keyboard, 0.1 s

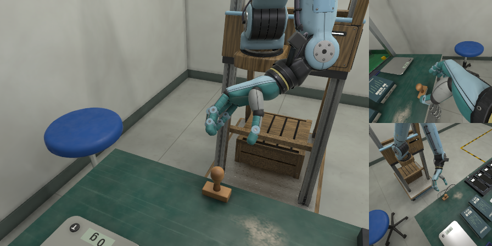R 81 323 449, -34 66 -67, -89 0 46, 70, tips 15 5 125, 21 89 126, 4 90 125, -12 90 122, -28 92 108. Camera 447, -2 55 83, 100 4 0

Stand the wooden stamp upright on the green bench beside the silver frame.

> a5 f9 s7 x1 middle 0 -2 0 ring 0 -2 0 little 0 -2 1
